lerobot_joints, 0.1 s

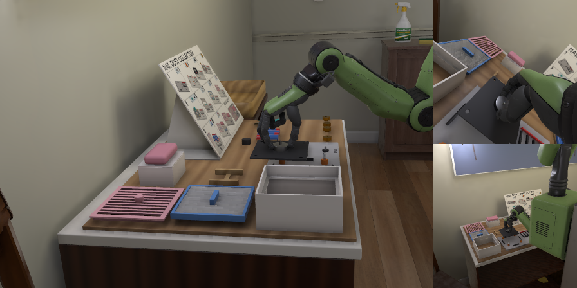R joints 15 9 112 -90 15, 536 -222 875, 1 0 -100, 97 -24 1, 30, tips 16 23 124, 24 69 125, 6 68 125, -10 42 56. Torso joints 698. Base. Camera 833 894 1238, -12 -95 -30, -99 15 -6
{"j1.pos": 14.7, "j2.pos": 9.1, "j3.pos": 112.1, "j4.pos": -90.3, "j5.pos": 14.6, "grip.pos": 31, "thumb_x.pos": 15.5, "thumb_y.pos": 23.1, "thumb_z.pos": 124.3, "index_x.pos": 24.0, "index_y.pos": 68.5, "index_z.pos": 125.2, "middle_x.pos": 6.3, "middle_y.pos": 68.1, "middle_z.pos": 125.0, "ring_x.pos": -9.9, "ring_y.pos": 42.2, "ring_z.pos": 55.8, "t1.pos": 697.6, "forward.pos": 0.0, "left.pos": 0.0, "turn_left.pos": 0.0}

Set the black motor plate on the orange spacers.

{"j1.pos": 8.9, "j2.pos": 9.5, "j3.pos": 120.2, "j4.pos": -93.0, "j5.pos": 15.3, "grip.pos": 16, "thumb_x.pos": 17.0, "thumb_y.pos": 40.2, "thumb_z.pos": 120.2, "index_x.pos": 22.8, "index_y.pos": 59.9, "index_z.pos": 123.2, "middle_x.pos": 6.1, "middle_y.pos": 59.6, "middle_z.pos": 122.1, "ring_x.pos": -9.9, "ring_y.pos": 41.8, "ring_z.pos": 56.6, "t1.pos": 697.7, "forward.pos": 0.0, "left.pos": 0.0, "turn_left.pos": 0.0}
